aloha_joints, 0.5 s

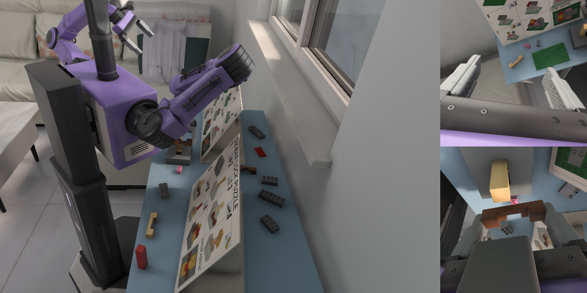R joints 134 22 55 134 -29 -82 58, 256 -108 111, -22 -25 -94, 76 -65 0, 87. L joints 157 87 86 141 90 104 -40, 310 206 400, 57 -37 -73, -81 -40 -43, 94. Torso joints 640. Base. Camera -323 -891 822, 57 56 -60, 73 -68 7
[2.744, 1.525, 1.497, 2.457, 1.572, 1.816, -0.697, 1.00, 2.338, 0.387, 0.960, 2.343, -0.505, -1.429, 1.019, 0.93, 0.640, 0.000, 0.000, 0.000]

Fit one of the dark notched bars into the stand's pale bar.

[2.743, 1.527, 1.496, 2.457, 1.573, 1.815, -0.698, 1.00, 2.245, 0.292, 0.902, 2.316, -0.625, -1.284, 1.087, 0.82, 0.640, 0.000, 0.000, 0.000]
